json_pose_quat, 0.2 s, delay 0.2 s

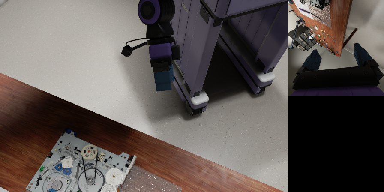R 634 -639 195, 68 -10 -73, -63 42 -65, 94. Camera 1018 -842 780, -51 19 -84, 35 94 0
{"arm": {"position": [0.634, -0.639, 0.195], "rotation": [0.284, -0.485, 0.792, -0.237], "gripper": 0.094}}

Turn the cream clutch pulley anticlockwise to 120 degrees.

{"arm": {"position": [0.661, -0.736, 0.185], "rotation": [0.070, -0.582, 0.767, -0.259], "gripper": 0.069}}
